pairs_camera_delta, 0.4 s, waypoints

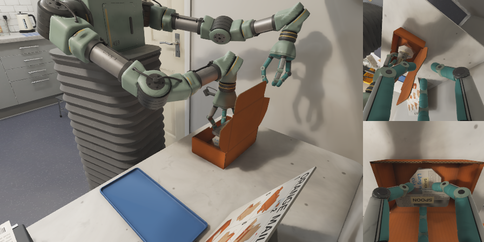R 163 18 857, 0 87 49, 96 -14 25, 53, tips 0 -32 145, 26 13 145, -37 20 147. L 353 -151 843, -22 94 24, 93 13 35, 37, tips 0 26 146, 23 -13 147, -23 -13 147. Base. Camera 538, -1 -87 -49

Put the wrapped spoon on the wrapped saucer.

R: position x=+5 y=+4 z=+6 rotation rx=+0.1 ry=+0.2 rz=-0.4 grip=-15 thumb thumb_x=+0 thumb_y=+6 thumb_z=-2 index index_x=-8 index_y=-2 index_z=-2 middle middle_x=+17 middle_y=-9 middle_z=-5 | L: position x=-1 y=+0 z=-1 grip=+1 thumb thumb_x=+0 thumb_y=+0 thumb_z=+0 index index_x=+0 index_y=+0 index_z=+0 middle middle_x=+0 middle_y=+0 middle_z=+0 | base forward=+0 left=+0 turn_left=+0.0
